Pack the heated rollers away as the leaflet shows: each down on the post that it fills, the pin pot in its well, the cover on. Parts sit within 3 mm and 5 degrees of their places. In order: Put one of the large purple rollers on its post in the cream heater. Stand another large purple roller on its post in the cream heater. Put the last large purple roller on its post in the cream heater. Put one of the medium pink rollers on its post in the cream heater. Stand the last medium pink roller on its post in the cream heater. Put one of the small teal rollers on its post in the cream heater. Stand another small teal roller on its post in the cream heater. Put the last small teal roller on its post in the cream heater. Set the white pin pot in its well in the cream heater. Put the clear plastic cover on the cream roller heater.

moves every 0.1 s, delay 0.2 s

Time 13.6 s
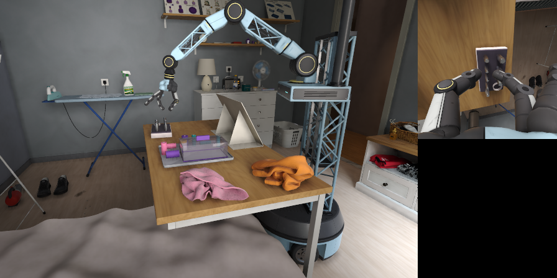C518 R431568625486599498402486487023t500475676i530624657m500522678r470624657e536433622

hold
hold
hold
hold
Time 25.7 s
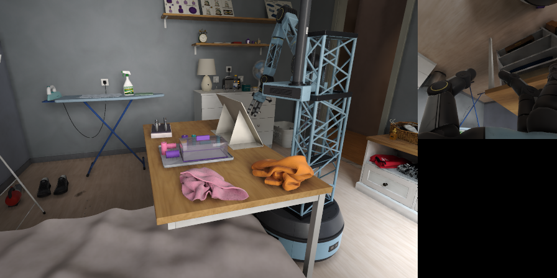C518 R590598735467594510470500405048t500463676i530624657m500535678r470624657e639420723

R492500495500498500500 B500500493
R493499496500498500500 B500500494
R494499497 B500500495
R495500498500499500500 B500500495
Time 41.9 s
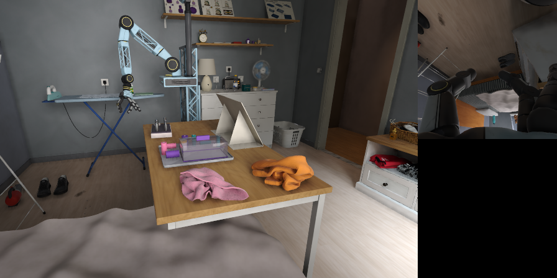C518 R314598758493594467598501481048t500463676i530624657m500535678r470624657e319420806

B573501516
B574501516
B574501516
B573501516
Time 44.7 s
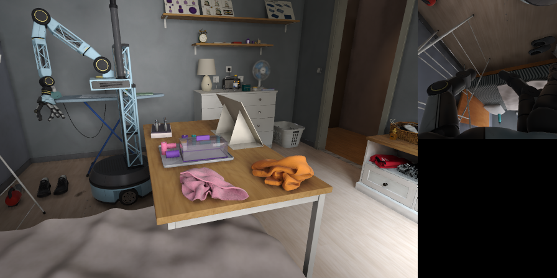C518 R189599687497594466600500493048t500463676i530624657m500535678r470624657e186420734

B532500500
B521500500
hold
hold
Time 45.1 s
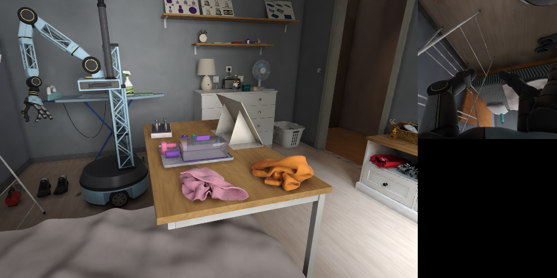C518 R170599678497594466600500493048t500463676i530624657m500535678r470624657e169420726

hold
hold
hold
R505500495
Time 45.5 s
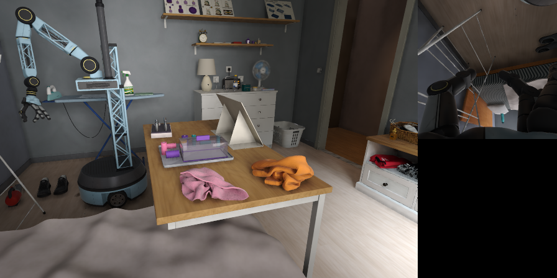C518 R168598677497594466600501493048t500463676i530624657m500535678r470624657e167420725

R511500489499499500500
R520501480499497500500
R527502474498496500500
R535503467498494500500
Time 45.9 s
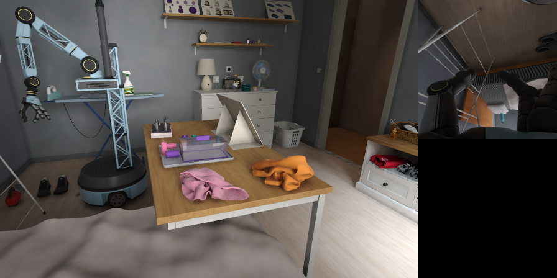C518 R169598676497594466600500493048t500463676i530624657m500535678r470624657e168420723

R541505463497493500500
R544506462496492500500e514509462
R546507463496491500500e513512464
R546507465496490500500
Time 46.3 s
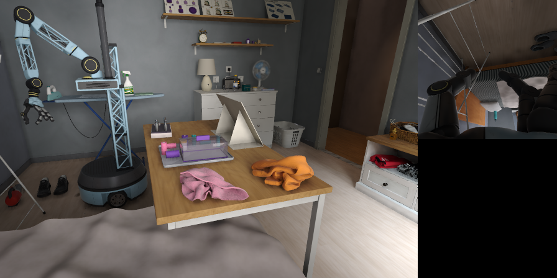C518 R183600663500593463600500501048t500463676i530624657m500535678r470624657e174422710

R547508466495489499500
R548509468495488499500
R548511470494488499500
R549512471494487499500e506523470
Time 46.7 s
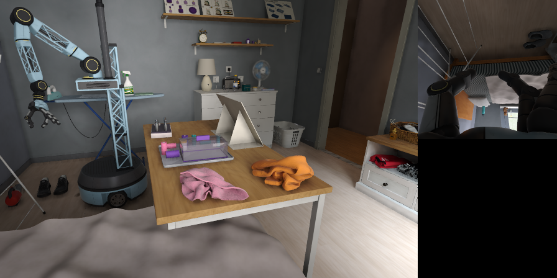C518 R200602650505591459599501513048t500463676i530624657m500535678r470624657e180427695

R550514473494487498500
R550514475494486498500
R551516476494486497500
R551517478494485497500
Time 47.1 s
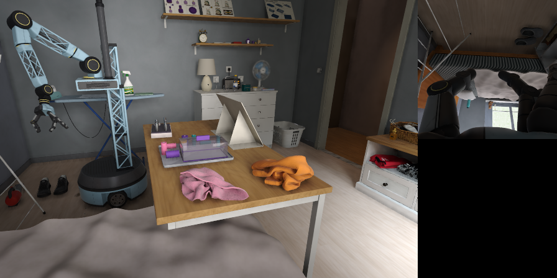C518 R220607638513588454596501529048t500463676i530624657m500535678r470624657e184435683

R551518480494485496500e501535476
R551520483494485496500e500537477
R551521484494485496500e500540478
R552522486494485496500e500542479
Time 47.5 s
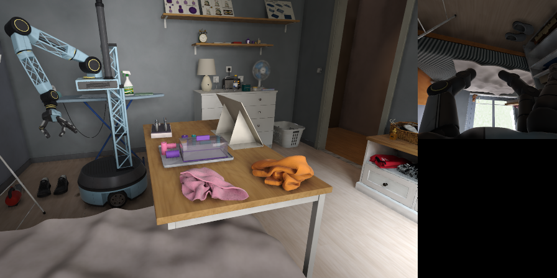C518 R240613629526583451588500548048t500463676i530624657m500535678r470624657e187447671

R551523488495485496500
R551525491495485495500
R550527492495485495500
R550528495496486495500
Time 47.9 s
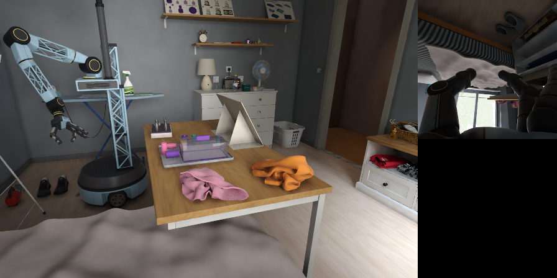C518 R264623623542578453575500567048t500463676i530624657m500535678r470624657e189463662

R550529496496486495500e504550485
R549530499497487495500e503553488
R548532501497488495500e506555489
R548533503497489496500e511553489
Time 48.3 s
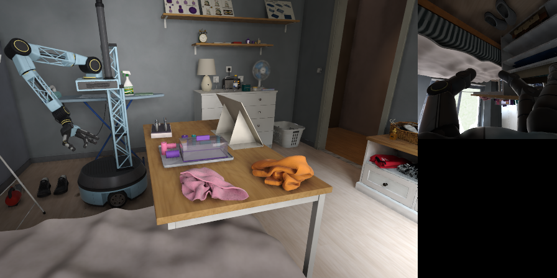C518 R285634621556572458560500580048t500463676i530624657m500535678r470624657e192482655

R547534505498490496500
R541531506498491497500
R534527507499493497500
R525520506499496498500
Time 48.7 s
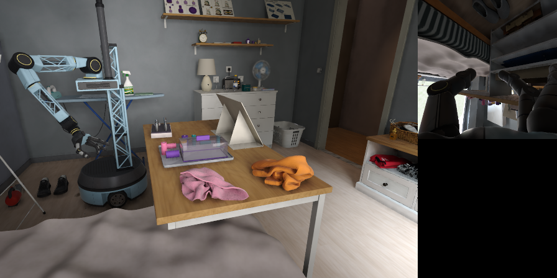C518 R305647622566567465547500589048t500463676i530624657m500535678r470624657e196503650

R516514504500498499500
R507507502
R503502501500499500500
hold
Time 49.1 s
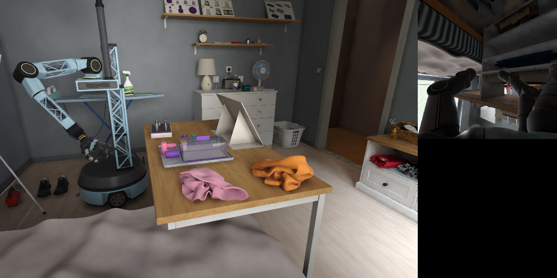C518 R316656625570565469540500592048t500463676i530624657m500535678r470624657e201515648

hold
hold
R500502501
R500507501e497510502
R500515500e496518502
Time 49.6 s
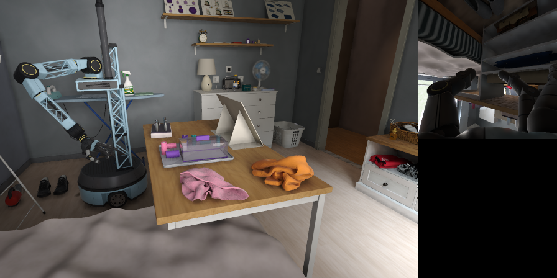C518 R317656625570565470539500592048t500463676i530624657m500535678r470624657e202516648

R499523500e498525501
R499528500e500529501
R500526500e500526501
R500521500e500522500
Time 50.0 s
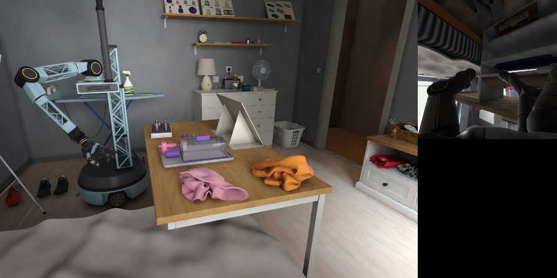C518 R317663625570565470539500592048t500463676i530624657m500535678r470624657e201522648

R500521500e500522500
R500522500e501522499
R500524500e500524500
R500522500e500522500
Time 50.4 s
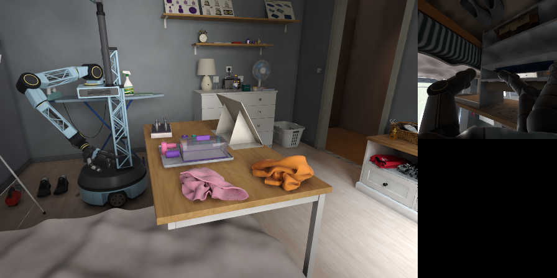C518 R317673625570565470539500592048t500463676i530624657m500535678r470624657e201532649

R499517501e500517499
Re501509499
hold
hold
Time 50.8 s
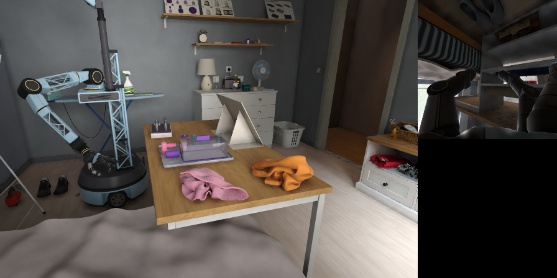C518 R316681625570564470539500592048t500463676i530624657m500535678r470624657e201541649

R500501500
hold
hold
Re504498498
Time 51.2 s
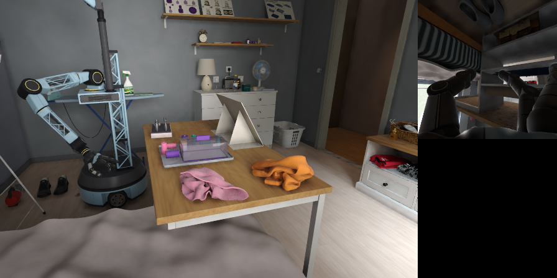C518 R316681625570565470539500592048t500463676i530624657m500535678r470624657e201541648

Re511493494
Re517489491
Re522486489
Re523485489
